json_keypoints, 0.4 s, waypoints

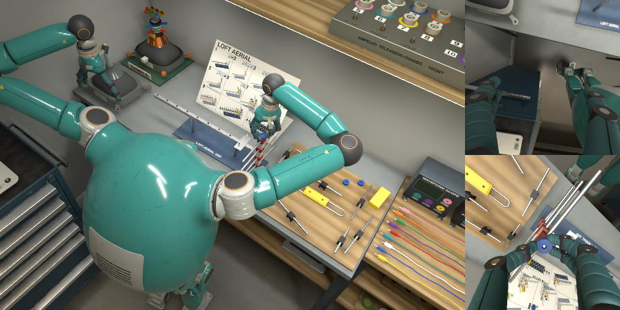R 412 -166 215, -1 0 -100, -53 85 1, 14, tips 0 -15 144, 12 15 146, -12 17 146. L 215 377 333, 0 0 -100, 0 -100 0, 126, tips 0 75 145, 12 -74 147, -12 -74 147. Base. Camera -432 -409 1186, 57 24 -78, 46 -89 6
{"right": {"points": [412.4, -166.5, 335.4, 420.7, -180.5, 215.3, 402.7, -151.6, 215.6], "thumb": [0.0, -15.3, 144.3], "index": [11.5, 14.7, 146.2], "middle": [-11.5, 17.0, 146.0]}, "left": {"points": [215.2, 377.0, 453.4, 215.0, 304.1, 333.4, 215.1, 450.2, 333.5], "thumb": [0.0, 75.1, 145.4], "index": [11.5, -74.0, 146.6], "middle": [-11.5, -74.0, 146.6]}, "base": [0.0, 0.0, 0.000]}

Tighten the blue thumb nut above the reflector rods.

{"right": {"points": [411.7, -166.9, 336.6, 407.3, -175.7, 216.5, 413.8, -156.7, 216.6], "thumb": [0.0, 3.7, 135.4], "index": [11.5, -1.2, 139.2], "middle": [-11.5, 0.1, 139.2]}, "left": {"points": [215.0, 377.0, 453.4, 214.9, 304.1, 333.3, 214.9, 450.2, 333.5]}, "base": [-0.1, 0.0, 0.000]}
